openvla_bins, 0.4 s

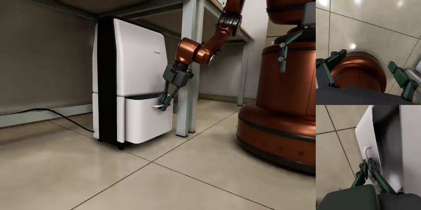R 23 5 824, -36 85 38, -73 -51 45, 6. L 437 -90 510, -3 98 17, -81 -13 58, 138. Camera 335, 3 -98 -17

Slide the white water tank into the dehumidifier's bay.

99 126 149 128 128 128 1 128 128 128 128 128 128 255
